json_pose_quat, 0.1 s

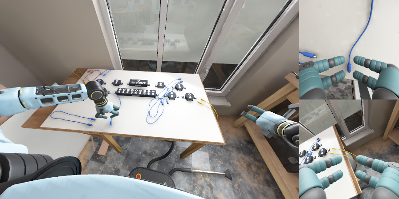R 460 -395 189, 78 0 -62, -24 -92 -30, 25, tips 19 -21 109, 19 21 109, -19 21 109, -19 -21 109. L 382 318 54, 0 0 -100, 32 -95 0, 15, tips 19 16 109, 19 -15 109, -19 -16 109, -19 16 109. Base. Head 12 50. Camera 127 16 590, 62 13 -77, 21 -98 0
{"right": {"position": [0.460, -0.395, 0.189], "rotation": [0.086, -0.883, 0.178, -0.425], "gripper": 0.025, "thumb": [0.019, -0.021, 0.109], "index": [0.019, 0.021, 0.109], "middle": [-0.019, 0.021, 0.109], "ring": [-0.019, -0.021, 0.109]}, "left": {"position": [0.382, 0.318, 0.054], "rotation": [0.000, -0.987, -0.161, 0.000], "gripper": 0.015, "thumb": [0.019, 0.016, 0.109], "index": [0.019, -0.015, 0.109], "middle": [-0.019, -0.016, 0.109], "ring": [-0.019, 0.016, 0.109]}, "base": [0.000, 0.000, 0.000], "head": [0.208, 0.881]}

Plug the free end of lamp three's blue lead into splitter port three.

{"right": {"index": [0.019, 0.020, 0.109]}, "left": {"position": [0.382, 0.318, 0.050], "gripper": 0.014, "thumb": [0.019, 0.015, 0.109], "index": [0.019, -0.014, 0.108], "middle": [-0.019, -0.015, 0.109], "ring": [-0.019, 0.015, 0.108]}}
